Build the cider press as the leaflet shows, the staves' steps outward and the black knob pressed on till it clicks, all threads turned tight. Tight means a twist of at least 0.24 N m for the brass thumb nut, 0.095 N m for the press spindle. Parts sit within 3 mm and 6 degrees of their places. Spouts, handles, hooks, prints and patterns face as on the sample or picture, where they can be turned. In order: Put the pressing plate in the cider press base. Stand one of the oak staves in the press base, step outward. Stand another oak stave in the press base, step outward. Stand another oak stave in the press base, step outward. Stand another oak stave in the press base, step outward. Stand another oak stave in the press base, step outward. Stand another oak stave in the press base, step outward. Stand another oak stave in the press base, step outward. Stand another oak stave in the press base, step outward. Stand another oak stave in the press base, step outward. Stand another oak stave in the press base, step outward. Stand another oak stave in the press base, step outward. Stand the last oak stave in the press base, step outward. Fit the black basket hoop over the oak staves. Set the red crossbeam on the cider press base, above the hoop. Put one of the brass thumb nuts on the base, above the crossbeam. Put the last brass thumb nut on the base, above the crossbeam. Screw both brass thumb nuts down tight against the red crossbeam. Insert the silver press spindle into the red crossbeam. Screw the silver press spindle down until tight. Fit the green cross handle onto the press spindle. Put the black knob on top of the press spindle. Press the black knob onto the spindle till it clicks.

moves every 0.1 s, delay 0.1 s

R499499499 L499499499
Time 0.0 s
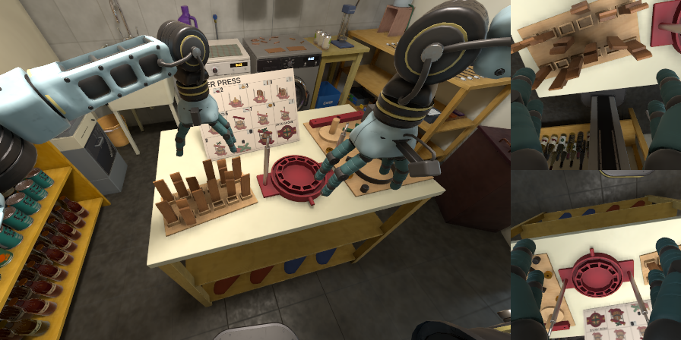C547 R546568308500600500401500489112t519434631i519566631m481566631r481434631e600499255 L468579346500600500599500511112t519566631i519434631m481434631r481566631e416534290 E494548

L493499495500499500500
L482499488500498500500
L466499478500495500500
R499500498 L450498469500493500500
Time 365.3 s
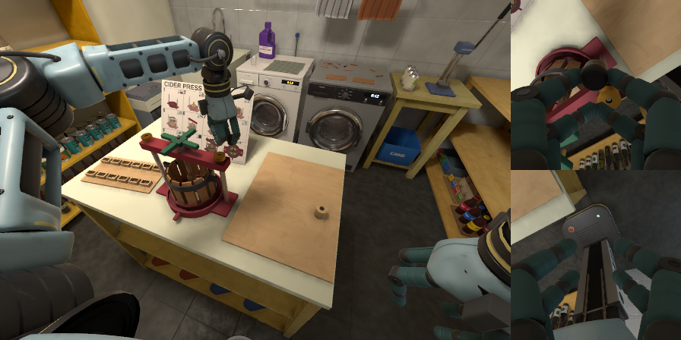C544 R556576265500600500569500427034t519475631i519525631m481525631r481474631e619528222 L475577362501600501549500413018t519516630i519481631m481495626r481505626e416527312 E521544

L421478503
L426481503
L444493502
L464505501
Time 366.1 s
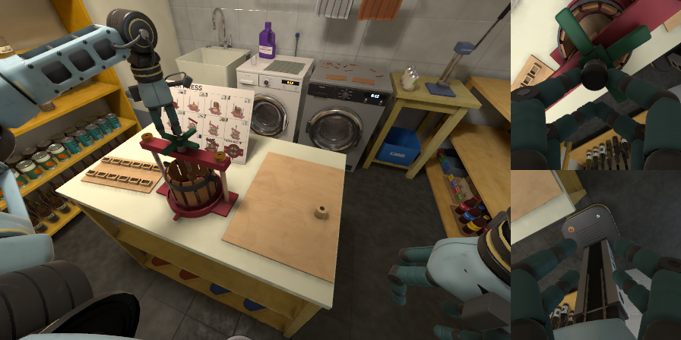C544 R556576266500600500569499427034t519475631i519525631m481525631r481474631e619528222 L440572364500600500548500412018t519516630i519482631m481495626r481505626e399534302 E521544

hold
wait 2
L501499498
L502499498
hold
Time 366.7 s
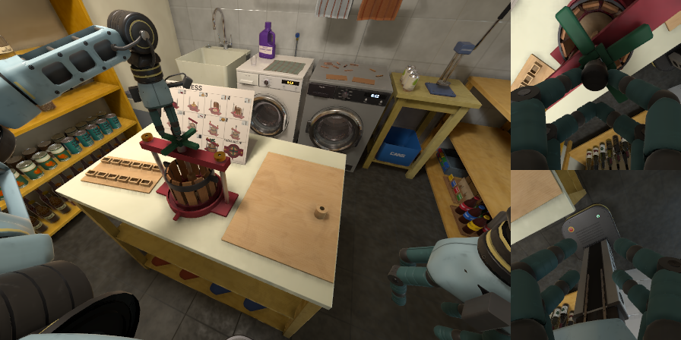C544 R556576265500600500569499427034t519475631i519525631m481525631r481474631e619528222 L440572364500600500548500412019t518516630i519482631m481495626r481505626e399534302 E521544

hold
hold
Lt501473487
Li499542470
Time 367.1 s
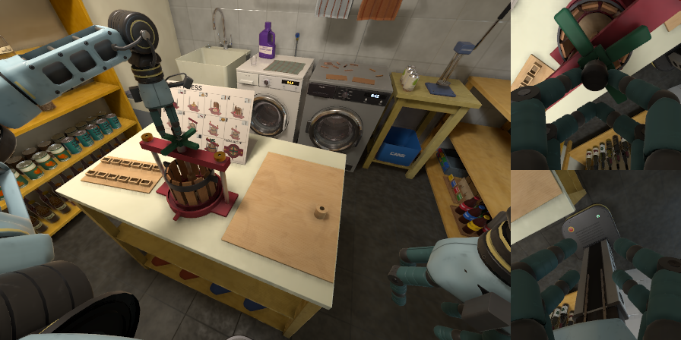C544 R556576265500600500569499427034t519475631i519525631m481525631r481474631e619528222 L440572364500600500548500412019t518516630i519482631m481495626r481505626e399534302 E521544

L500501498
L500503497
L500505497
L500506498e499498498
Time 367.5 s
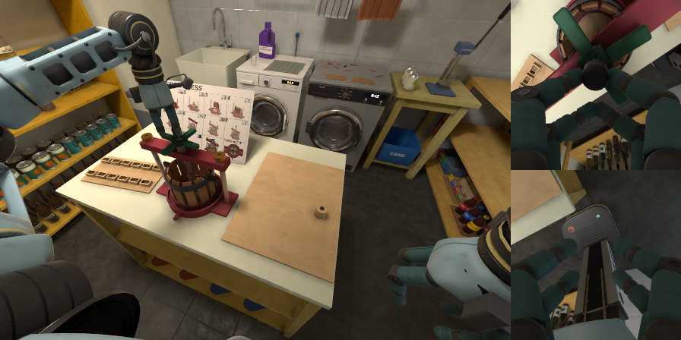C544 R556576265500600500569499427034t519475631i519525631m481525631r481474631e619528222 L440572364500600500548500412018t519517630i519482631m481495626r481505626e398534302 E521544

L500506498
L500506498
L500506498
L501507499
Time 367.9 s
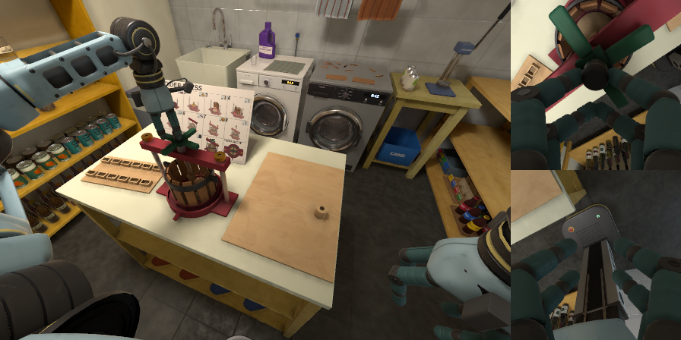C544 R556576265500600500569499427034t519475631i519525631m481525631r481474631e619528222 L440575363500600500548500412018t519517630i519482631m481495626r481505626e398534301 E521544

L501506499
L500499499
hold
L500499499
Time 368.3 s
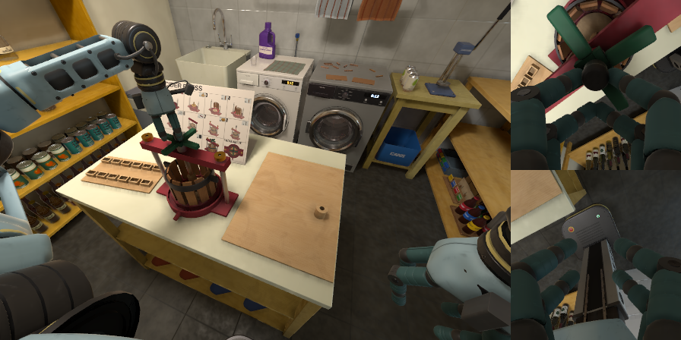C544 R556576266500600500569499427034t519475631i519525631m481525631r481474631e619528223 L440575364500600501548501412018t519517631i519482630m481495626r481505626e398534301 E521544

hold
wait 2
Lt499473487i499540473m500525483r500476483
Lt500487495i500522490m500513493r500487493
Lt500501500i500499500m500499500r500501500
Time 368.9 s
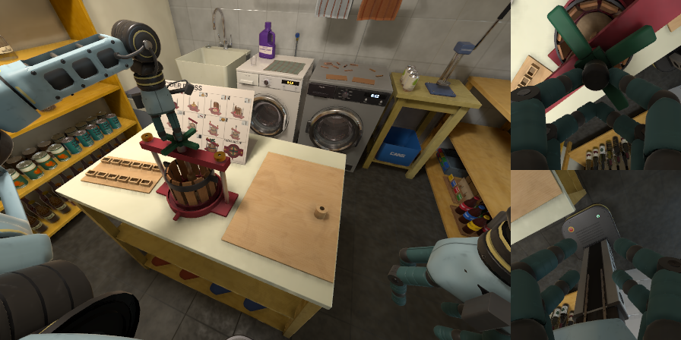C544 R556576265500600500569499427034t519475631i519525631m481525631r481474631e619528222 L440575364500600500548500412018t519517631i519483630m481495626r481505626e398534301 E521544

Lt500502500i500498500m500498500r500502500
Lt500504500i500496500m500496500r500504500
Lt500508500i500492500m500488502r500512502
Lt500508500i500492500m500486503r500514503
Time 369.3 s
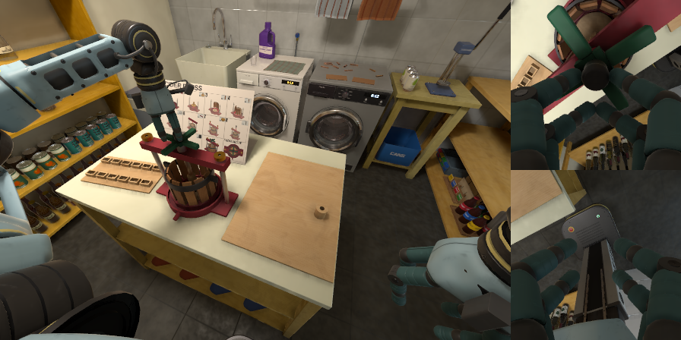C544 R556576265500600500569499427034t519475631i519525631m481525631r481474631e619528222 L440575364500600500548500412026t519521631i519479631m481492627r481508627e398534301 E521544

L500499499501500501500t500504500i500496500m500486503r500514503
Lm500490502r500510502
L500496499500500500500i500501500m500494502r500506502
L500492499
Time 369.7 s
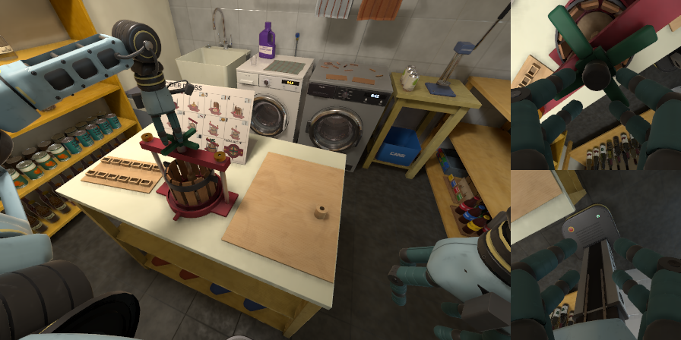C544 R556576265500600500569499427034t519475631i519525631m481525631r481474631e619528222 L440575364499600501548501412037t519526631i519473631m481477630r481523630e398534301 E521544

L500488499m500498501r500502501
L500486499500500499500
L500489498
hold
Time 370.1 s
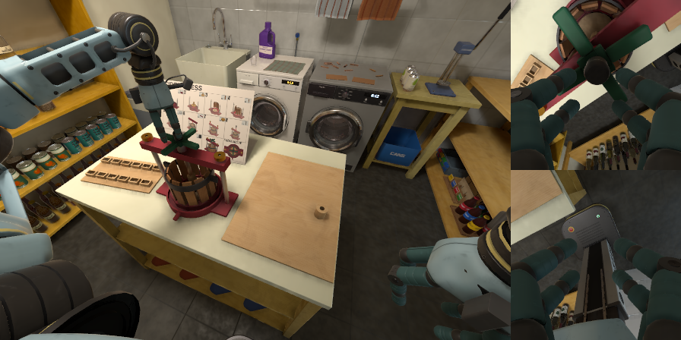C544 R556576265500600500569499427034t519475631i519525631m481525631r481474631e619528222 L440572364500600500548500412036t519526631i519474631m481475631r481525631e398533301 E521544

L500497499
hold
L500499499t499496500i500504500m500505500r500495500
hold
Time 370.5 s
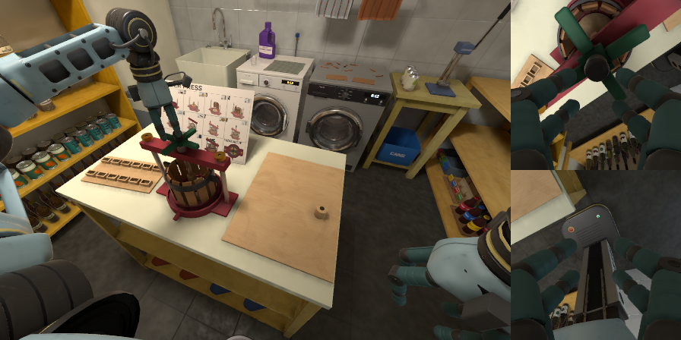C544 R556576265500600500569499427034t519475631i519525631m481525631r481474631e619528222 L440571364500600500548500412036t519526631i519474631m481475631r481525631e399533301 E521544

Lt500496500i500504500m500505500
Lt500496500i500504500m500505500r500495500
Lt500496500i500504500m500505500r500495500
Lt500496500i500504500m500505500
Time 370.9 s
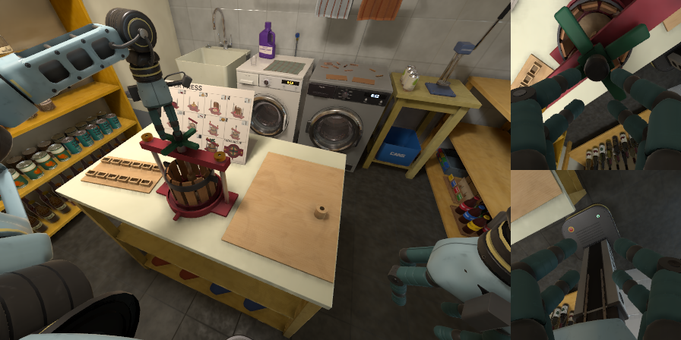C544 R556576265500600500569499427034t519475631i519525631m481525631r481474631e619528222 L440571364500600500548500412026t519521631i519479631m481481631r481520631e398533301 E521544

Lt500496500i500504500m500505500r500495500
Lt500496500i500504500m500505500r500495500
Lt500496500i500504500m500505500
Lt500496500i500504500m500505500r500495500
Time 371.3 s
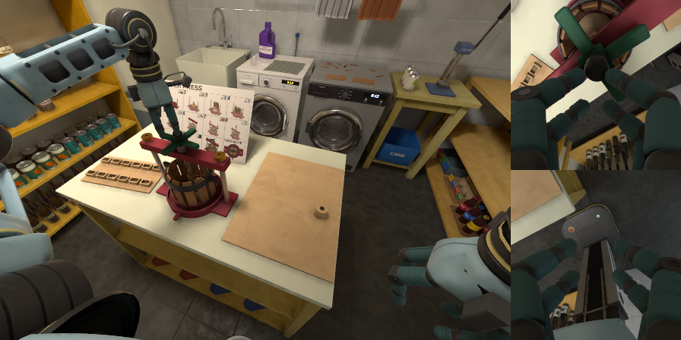C544 R556576265500600500569499427034t519475631i519525631m481525631r481474631e619528222 L440571364500600500548500412017t519516631i519483631m481486631r481514631e398533301 E521544

Lt500496500i500504500m500505500r500495500
Lt500496500i500504500m500505500
Lt500496500i500499500m500505500r500495500
Lt500496500m500505500r500495500
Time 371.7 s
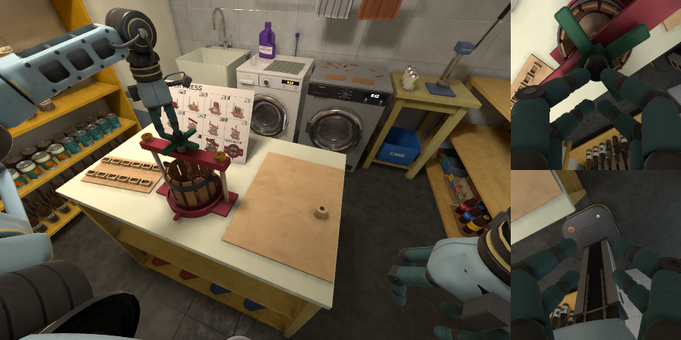C544 R556576265500600500569499427034t519475631i519525631m481525631r481474631e619528222 L440571364500600500548500412008t519511631i519488631m481492631r481509631e398533301 E521544

Lt500496500
Lt500497498i500506498m500506497r500495497
Lt500496498i500510497m500508496r500492496
Lr500493496
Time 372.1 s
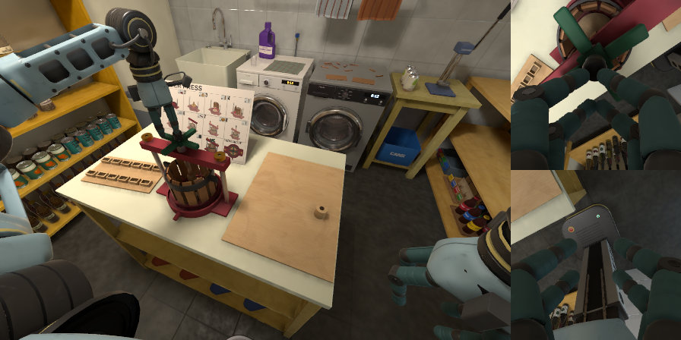C544 R556576266500600500569499427034t519475631i519525631m481525631r481474631e619528223 L440571364500600500548500412004t519508630i519488630m481494631r481507631e398533301 E521544

hold
Li500502500
Li500501500
Lr500494497
Li500501499m500506496
L500501500
L499504500r500494497
L499506500m500506497
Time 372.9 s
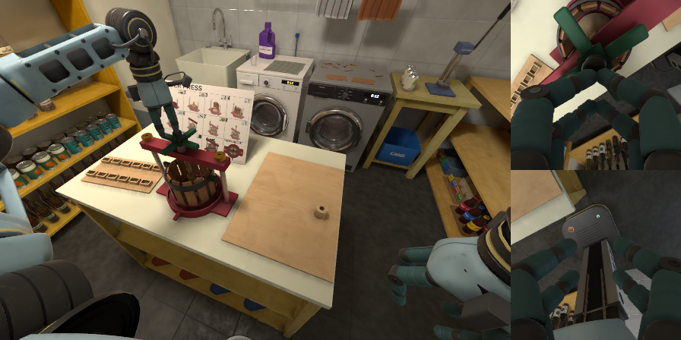C544 R556576266500600500569499427034t519475631i519525631m481525631r481474631e619528223 L440571364500600500548500412000t519508630i519494629m481495630r481507630e398533301 E521544

L499508500m500506497r500495497
L499509501
L498510501
L498511501
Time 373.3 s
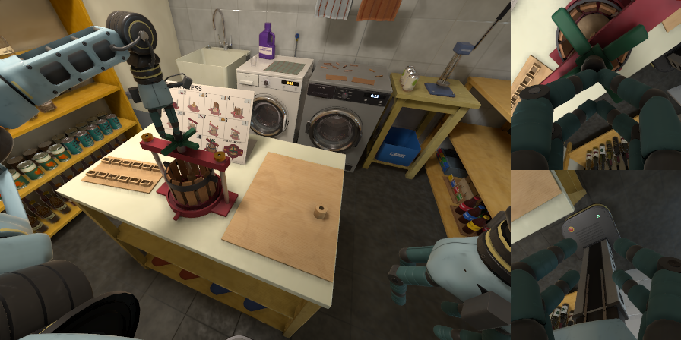C544 R556576266500600500569500427034t519475631i519525631m481525631r481474631e619528223 L440572364501600501548500412000t518508630i519494628m481495630r481507630e398533302 E521544

Lr500494498
hold
hold
L498513502m500507498r500493498
L498515502
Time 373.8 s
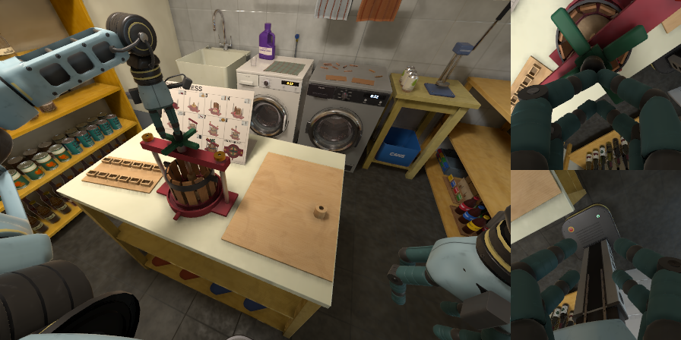C544 R556576266500600500569500427034t519475631i519525631m481525631r481474631e619528224 L440572364502600501548501412000t518508630i519493627m481495630r481507630e398534302 E521544

hold
hold
hold
L498508503
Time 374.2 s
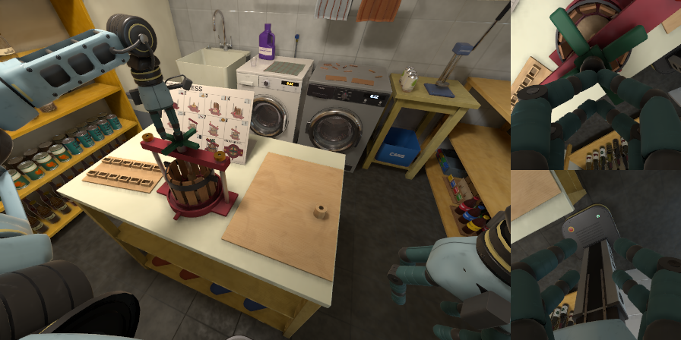C544 R556576266500600500569500427034t519475631i519525631m481525631r481474631e619528224 L440572365502600502548501412000t518508629i519494627m481495631r481507631e397534303 E521544

L498503502
L498499502
L498496502
L499496501t500501500i500496502m500501498r500499498
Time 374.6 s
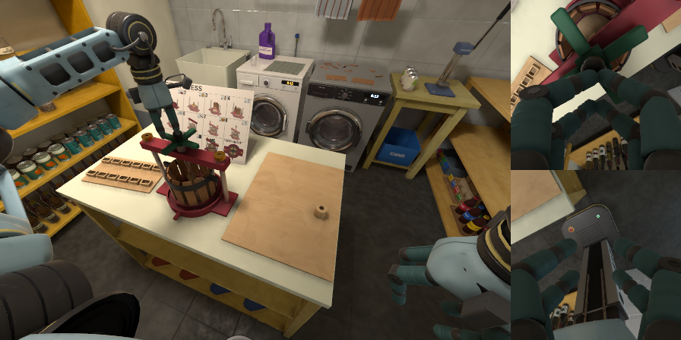C544 R556576266500600500569500427034t519475631i519525631m481525631r481474631e619528223 L440572364501600501548500412000t518509630i519494628m481495631r481507631e398534302 E521544

L499496500t500509500i500488503m500490500r500509500
Lt500514500i500483503m500482500r500516500
Li500485502m500483501r500516501
hold
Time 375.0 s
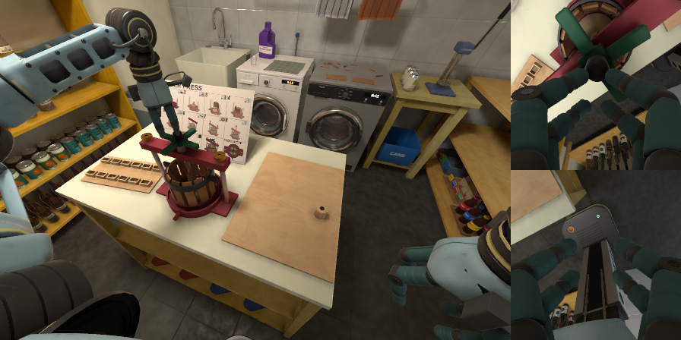C544 R556576265500600500569499427034t519475631i519525631m481525631r481474631e619528222 L440571364500600500548500412021t518519631i519483631m481484631r481516631e399533301 E521544

hold
Lt500501500
L500501499i500499500
L500505499
L500509498
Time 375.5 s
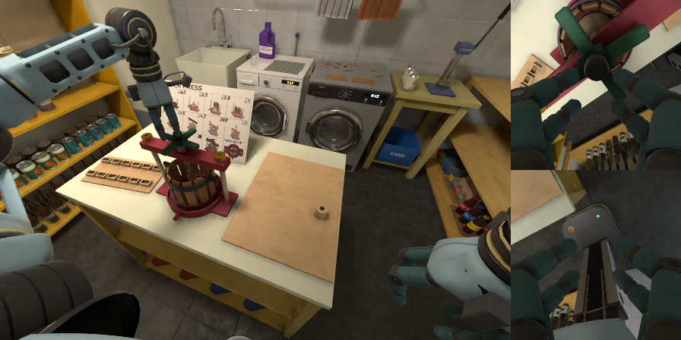C544 R556576265500600500569499427034t519475631i519525631m481525631r481474631e619528222 L440571364500600500548500412032t518524631i519476631m481476631r481524631e398533301 E521544

L500512498
L500512498
hold
L501504499
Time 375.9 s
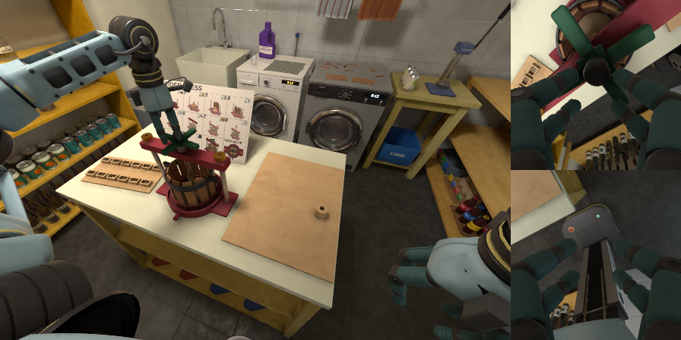C544 R556576265500600500569499427034t519475631i519525631m481525631r481474631e619528222 L440574364500600500548500412032t518524631i519476631m481476631r481524631e398534301 E521544

L501501499
hold
hold
Lt500489500i500512500m500513500r500488500
hold
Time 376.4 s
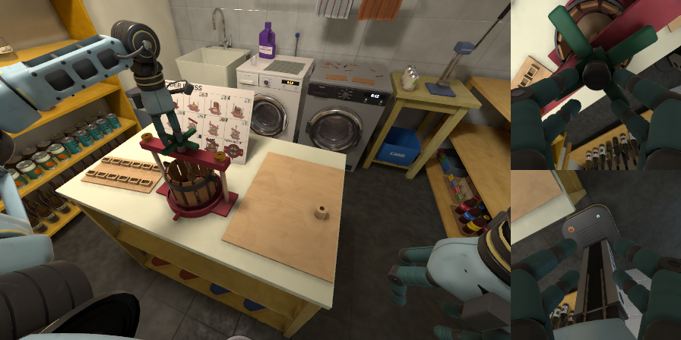C544 R556576265500600500569499427034t519475631i519525631m481525631r481474631e619528222 L440576364500600500548500412032t518524631i519476631m481476631r481524631e398535301 E521544

Lt500488500i500512500r500488500
Lt500494497i500510496m500509496r500492496
Lt500484492i500526486m500521487r500479488
Lt500475485i500539473m500531476r500469477
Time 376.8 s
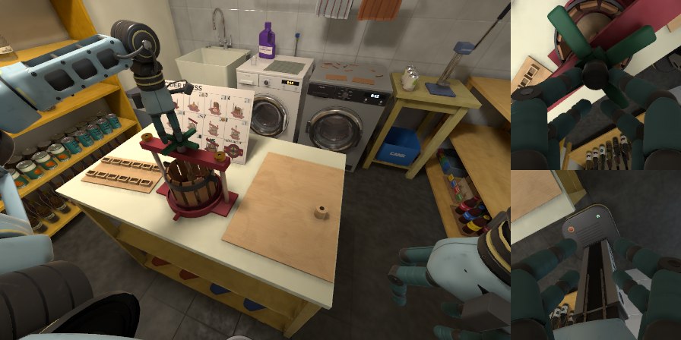C544 R556576266500600500569499427034t519475631i519525631m481525631r481474631e619528223 L440575364500600500548500412021t518518632i519481633m481489631r481512631e398535301 E521544

Lt500474485i500539474m500527479
L500497498t500470484i500540473m500528480r500472480
L500496498t500471485
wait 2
L500499498
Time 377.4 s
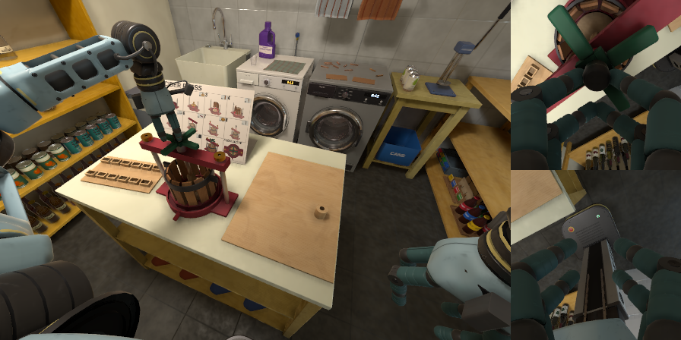C544 R556576265500600500569499427034t519475631i519525631m481525631r481474631e619528222 L440576363500600500548500412018t518518630i519484631m481496627r481506627e398535301 E521544

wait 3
L500498498t500482493i500527487m500518490r500482490
L500497498t500497499i500505498m500503498r500497498
L500496499t500502500i500498500m500498500r500502500
Lt500504500i500497500m500495500r500505500
Lt500507500i500493500m500487501r500512501
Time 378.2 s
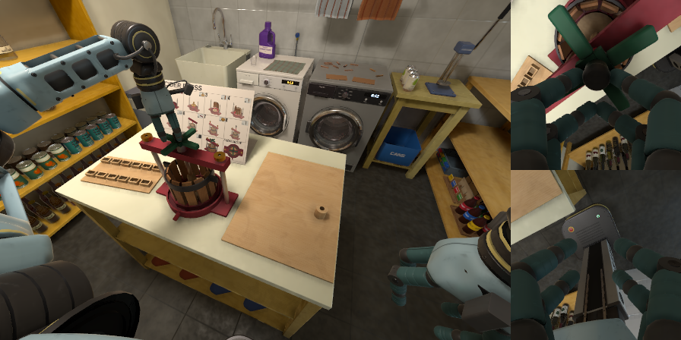C544 R556576265500600500569499427034t519475631i519525631m481525631r481474631e619528222 L440576364500600500548500412023t518520631i519481631m481494627r481508627e397535301 E521544

Lt500509500i500491500m500483503r500515503
Lt500507500i500493500m500484503r500514503
Lt500501501i500497500r500510503
L500496498
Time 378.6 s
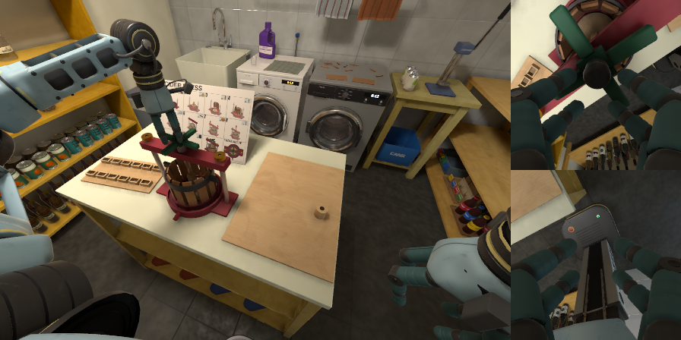C544 R556576265500600500569499427034t519475631i519525631m481525631r481474631e619528222 L440575364500600500548500412039t518529631i519473631m481478630r481522630e398535301 E521544

L500486498t500498500m500497501
L503476495m500498501r500502500
L512467487
L523466476
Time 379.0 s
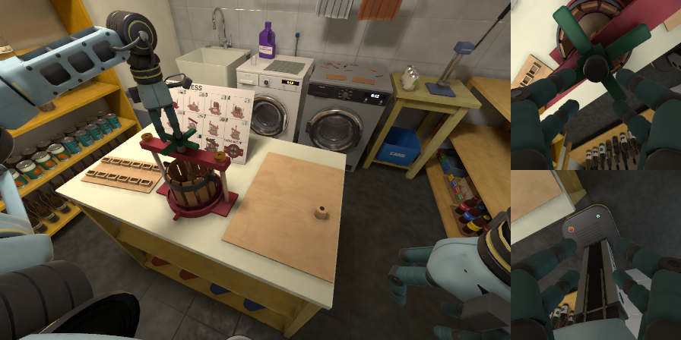C544 R556576265500600500569499427034t519475631i519525631m481525631r481474631e619528222 L440571363500600500548500412037t518527631i519473631m481474631r481526631e398534301 E521544

L535470463
L542477455
L544482452e505487499
L541485456499500500500
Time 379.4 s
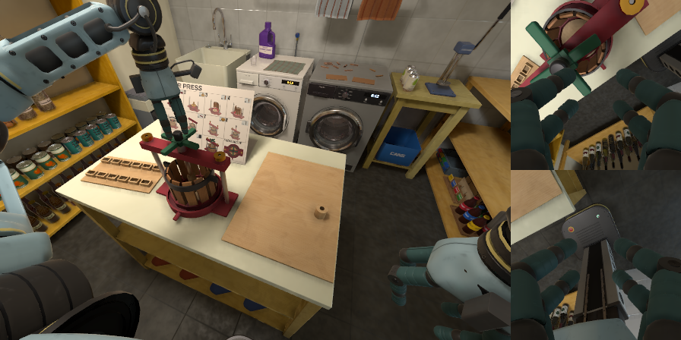C544 R556576265500600500569499427034t519475631i519525631m481525631r481474631e619528222 L451561352500600501548501412038t518527631i519473631m481473631r481527631e399531301 E521544

L533489464
L524492474
L513496485
hold
